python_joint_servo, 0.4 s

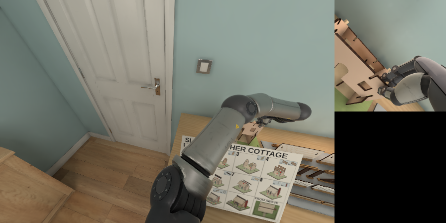R joints 43 125 -7 57 83 -61 -78, -306 -624 181, 0 0 -100, -4 -100 0, 0, tips 14 32 104, 23 42 105, 5 43 105, -8 35 48. Torso joints 748. Base. Head -75 40. Camera 70 -85 630, 21 -74 -64, -96 -27 0
arm.servo_j([0.747, 2.175, -0.117, 0.988, 1.449, -1.072, -1.369])
arm.gripper.move(0.000)
arm.move_thumb(0.014, 0.032, 0.104)
arm.move_index(0.023, 0.042, 0.105)
arm.move_middle(0.005, 0.043, 0.105)
arm.move_ring(-0.008, 0.035, 0.048)
torso.move(0.748)
base.move(0.000, 0.000, 0.000)
head.move(-1.301, 0.698)

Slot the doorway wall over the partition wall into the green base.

arm.servo_j([0.808, 2.190, -0.137, 0.948, 1.425, -1.078, -1.349])
arm.move_thumb(0.016, 0.056, 0.093)
arm.move_index(0.016, 0.029, 0.099)
arm.move_middle(0.004, 0.034, 0.099)
arm.move_ring(-0.008, 0.036, 0.047)
head.move(-1.299, 0.699)
